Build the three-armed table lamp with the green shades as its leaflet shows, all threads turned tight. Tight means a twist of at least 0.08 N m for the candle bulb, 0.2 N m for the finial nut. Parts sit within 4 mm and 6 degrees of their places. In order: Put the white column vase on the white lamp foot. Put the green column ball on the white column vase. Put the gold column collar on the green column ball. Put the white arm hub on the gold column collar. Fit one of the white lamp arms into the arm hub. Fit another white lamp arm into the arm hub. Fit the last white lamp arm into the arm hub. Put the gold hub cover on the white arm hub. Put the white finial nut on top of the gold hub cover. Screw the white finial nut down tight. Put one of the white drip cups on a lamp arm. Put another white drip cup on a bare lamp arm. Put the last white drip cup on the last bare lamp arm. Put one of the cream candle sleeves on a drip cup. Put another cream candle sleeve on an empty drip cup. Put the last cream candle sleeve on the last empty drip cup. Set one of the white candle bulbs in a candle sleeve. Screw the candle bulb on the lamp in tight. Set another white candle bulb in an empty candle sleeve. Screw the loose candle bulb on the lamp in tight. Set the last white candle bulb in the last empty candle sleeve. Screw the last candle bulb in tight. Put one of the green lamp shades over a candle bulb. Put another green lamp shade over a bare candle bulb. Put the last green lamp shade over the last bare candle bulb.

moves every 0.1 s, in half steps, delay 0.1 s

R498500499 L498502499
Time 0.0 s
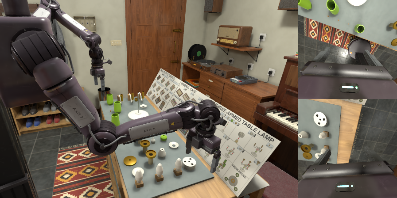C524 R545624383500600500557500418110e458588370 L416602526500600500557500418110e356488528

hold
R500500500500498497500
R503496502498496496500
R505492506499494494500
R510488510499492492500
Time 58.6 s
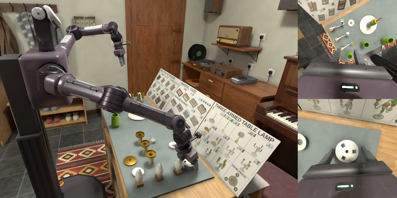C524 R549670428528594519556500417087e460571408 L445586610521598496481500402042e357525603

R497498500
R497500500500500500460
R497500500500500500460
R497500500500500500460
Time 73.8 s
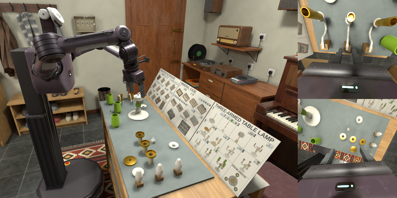C524 R481586460516598514565500424080e401525422 L454649628498600505406500466031e391549644

R497500500
L497500500
L496504502
L496518505
L496534505
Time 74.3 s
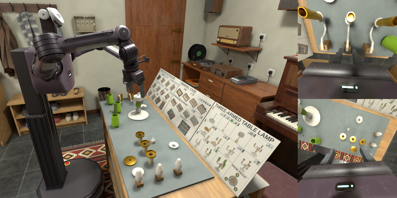C524 R481586460516598514565500424080e401525422 L454650628498600505406500466031e391550644

L498540503
L498536503
L496520502
L497506500
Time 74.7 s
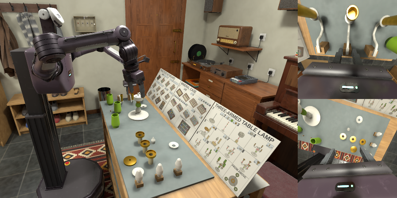C524 R481586460516598514565500424080e401525422 L454658629498600505406500466031e393553644

hold
L497502500500498500469
hold
hold
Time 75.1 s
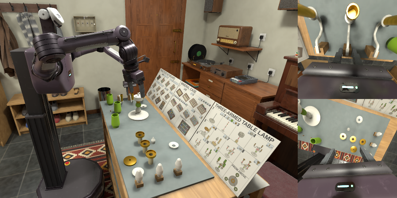C524 R481586460516598514565500424080e401525422 L454658629498600505406500465031e393553644

hold
hold
hold
hold
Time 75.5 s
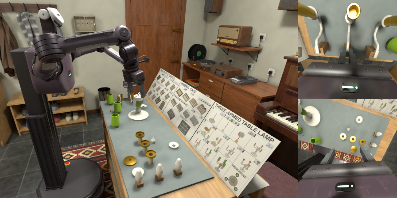C524 R481586460516598514565500424080e401525422 L454658629498600505406500465009e393553644

hold
L497498500
L497482500
L498462499
L501454493500502500500
L503456487500506500500
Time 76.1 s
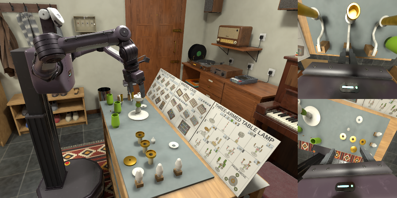C524 R481586460516598514565500424080e401525422 L454653629498600505406500465009e391550645

L504468482500516500500
L505480481500528500500
L506486479500534500500
L506486479498536499500
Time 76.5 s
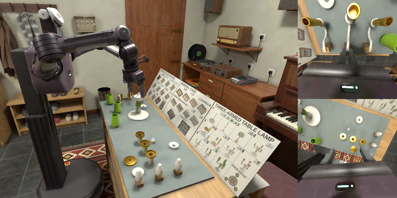C524 R481586460516598514565500424080e401525422 L456646625499600506402500480009e392547643

L504486478498538499500
L504486478498538499500
L504486478498536499500
L506488479499536502500
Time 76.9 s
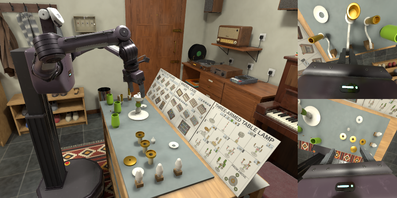C524 R481586460516598514565500424080e401525422 L457643620501600505400501509009e393545642

L506488479499536502500
L506486477500536500500
L506486477498536499500
L504488478497536500500
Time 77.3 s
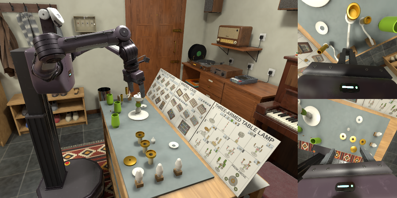C524 R481586460516598514565500424080e401525422 L459640615502600505407500536009e395542640

L504488478499536502500e513482480
L506488479500536500500e513480480
L506488477498538499500
L506490477498536499500
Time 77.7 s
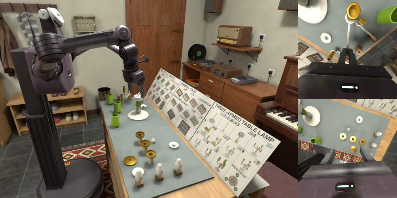C524 R481586460516598514565500424080e401525422 L461637610502600503421500561009e397539637

L504488478500536500500
L504488478499536502500
L504490478499536502500
L504490478500536500500e513504487
